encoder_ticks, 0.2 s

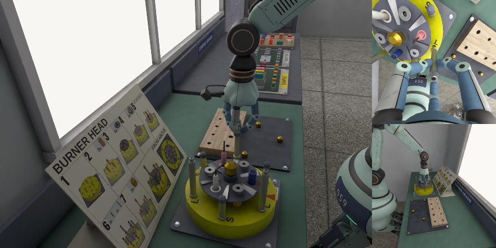R joints 18 5 120 4 47 97, 361 -115 1030, 1 0 -100, -46 -89 -1, 9, tips 0 -12 144, 11 6 144, -11 6 144. Torso joints 282. Base. Camera 542 529 1448, -5 -86 -51, -99 9 -5
2252,2108,3411,2090,2587,3153,9,0,-12,144,11,6,144,-11,6,144,282,0,0,2048

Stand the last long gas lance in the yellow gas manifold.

2252,2116,3419,2094,2570,3149,23,0,13,127,-20,-11,117,20,-12,118,282,0,0,2048
